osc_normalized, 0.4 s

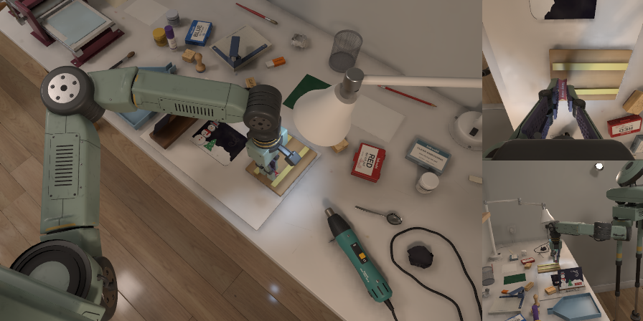R 641 -224 826, 1 -9 -100, 93 -36 4, 13. Base. Camera 246 -323 1635, 43 19 -88, 34 -94 -4

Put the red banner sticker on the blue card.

[0.059, 0.494, -0.046, 0.074, -0.019, 0.013, 0.86, 0.000, 0.000, 0.000]
